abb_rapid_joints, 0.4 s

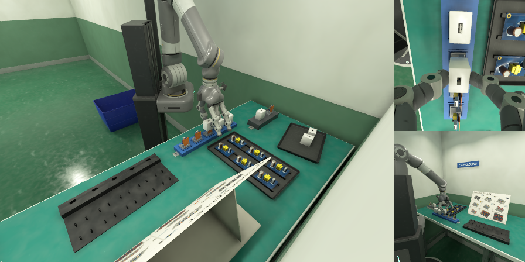R joints 49 -4 -9 134 -16 57 -22, 244 -297 100, 2 -3 -100, 63 -77 3, 23, tips 0 -25 175, 30 99 175, 0 22 177, -30 99 175. Torso joints 620. Base. Camera 191 -987 564, 0 80 -61, 100 0 0
MoveAbsJ [48.7,-4.4,-9.2,133.6,-16.2,56.9,-21.6], vmax, fine, tool0;
g_MoveTo 23.2;
Set_thumb [0.0,-25.0,175.1];
Set_index [30.3,99.2,175.0];
Set_middle [0.0,21.5,177.5];
Set_ring [-30.3,99.4,174.9];
Set_torso [620.0];
Set_base [0.0,0.0,0.0];

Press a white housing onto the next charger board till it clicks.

MoveAbsJ [48.7,-2.9,-9.4,135.0,-14.7,53.3,-20.9], vmax, fine, tool0;
g_MoveTo 8.6;
Set_thumb [0.0,-2.5,166.2];
Set_index [30.3,99.1,175.1];
Set_middle [0.0,-12.1,161.3];
Set_ring [-30.3,99.2,175.0];
Set_base [0.3,0.0,0.0];
